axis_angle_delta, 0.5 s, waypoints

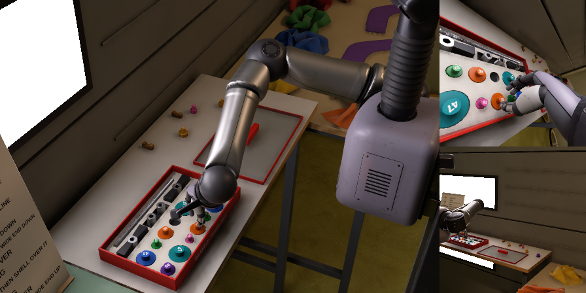R 391 128 48, 1 -1 -100, 71 -70 2, 24, tips 12 21 105, 20 58 106, 5 57 105, -8 34 55. Base. Camera -40 882 914, 35 -71 -61, -89 -45 0

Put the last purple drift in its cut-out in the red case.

position: 5.0 -18.5 1.6; rotation: 0.16 0.16 0.97 1.4; gripper: 2.4; thumb: 0.0 0.0 0.0; index: 0.0 0.0 0.0; middle: 0.0 0.0 0.0; ring: 0.0 0.0 0.0
base: 0.0 0.0 0.0
